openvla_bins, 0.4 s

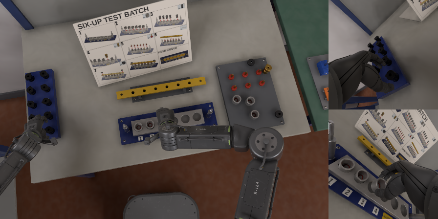R -9 45 1137, 1 26 97, -18 -95 25, 27, tips 12 18 104, 20 57 105, 6 58 105, -8 36 47, -18 35 43. L -457 76 1126, 0 26 97, 29 93 -25, 51, tips 13 -7 104, 20 -71 105, 5 -72 105, -8 -33 56, -18 -33 50. Base. Camera 1170, 0 -25 -97

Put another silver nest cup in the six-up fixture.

128 128 129 128 128 128 39 127 124 129 128 130 128 127 130 129 128 128 128 128 128 128 128 128 128 128 128 128 163 128 128 128 128 128 128 128 128 128 128 128 128 128 128 128 128 128 128
